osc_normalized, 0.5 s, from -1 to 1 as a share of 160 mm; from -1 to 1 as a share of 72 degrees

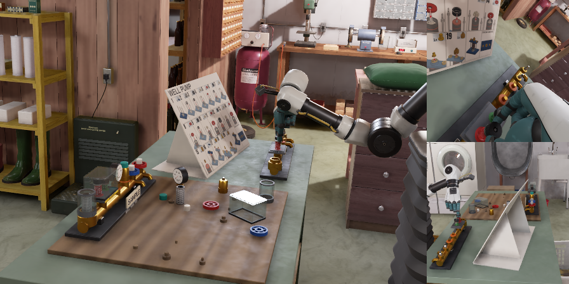R 500 -401 1001, 0 1 -100, 22 -98 -1, 6, tips 15 33 124, 15 62 125, 7 45 63, -10 42 57, -22 42 51. Base. Camera 418 1358 1482, 16 -95 -28, -98 -18 4

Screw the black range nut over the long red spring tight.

[-0.002, -0.003, -0.003, -0.003, 0.003, -0.319, 1.00, 0.000, 0.000, 0.000, 0.000, 0.000, 0.000, 0.000, 0.000, 0.000, 0.002, 0.010, -0.005, 0.000, 0.000, 0.000, 0.000, 0.000, 0.000]
